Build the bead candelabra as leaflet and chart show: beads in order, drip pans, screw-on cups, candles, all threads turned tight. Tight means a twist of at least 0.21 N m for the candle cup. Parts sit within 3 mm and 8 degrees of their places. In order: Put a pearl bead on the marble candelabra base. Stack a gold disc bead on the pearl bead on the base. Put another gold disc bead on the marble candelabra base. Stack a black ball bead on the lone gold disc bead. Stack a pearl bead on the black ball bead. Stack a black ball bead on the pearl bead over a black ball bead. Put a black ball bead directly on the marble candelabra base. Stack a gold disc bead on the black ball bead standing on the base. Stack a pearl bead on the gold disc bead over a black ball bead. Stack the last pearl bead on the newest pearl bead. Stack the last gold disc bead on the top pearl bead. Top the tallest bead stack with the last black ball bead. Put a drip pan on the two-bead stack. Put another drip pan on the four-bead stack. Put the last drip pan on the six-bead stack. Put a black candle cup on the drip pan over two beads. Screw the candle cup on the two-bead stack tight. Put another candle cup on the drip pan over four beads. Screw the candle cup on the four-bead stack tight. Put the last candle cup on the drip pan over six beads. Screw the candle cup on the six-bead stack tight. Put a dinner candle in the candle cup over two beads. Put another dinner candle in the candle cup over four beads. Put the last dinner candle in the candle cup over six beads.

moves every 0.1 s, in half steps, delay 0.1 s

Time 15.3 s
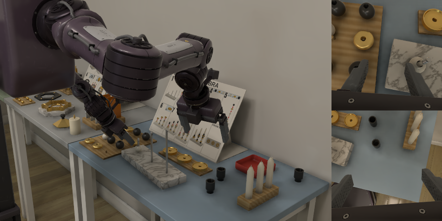C519 R532602508524590536584500445110e488531414 L465652616547580538563500422058e375555632

L491498552
L492498533
L494498515
L497498504
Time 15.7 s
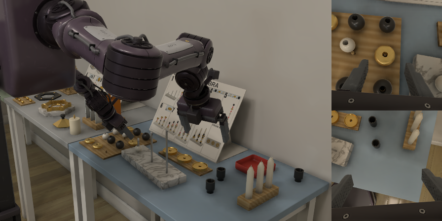C519 R532602508524590536584500445110e488531414 L464652626547580538563500422058e372553633

hold
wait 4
L498500498
hold
L498500500
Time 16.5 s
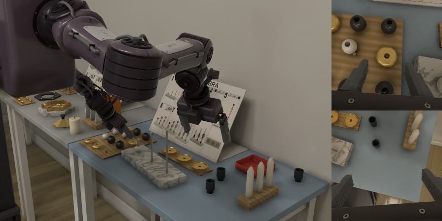C519 R532602508524590536584500445110e488531414 L464652626547580538563500422058e372553633

hold
L500502502
L507514507
L516528514e528512496
L520536518e533516494
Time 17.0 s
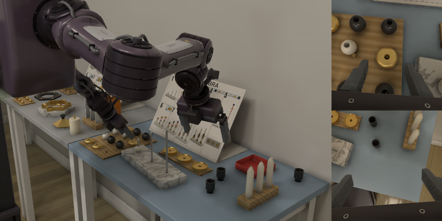C519 R532602508524590536584500445110e488531414 L465655627546580538563500422058e375554633

L520536518e531518492
L514528512
L507518509500500498480
L503510506
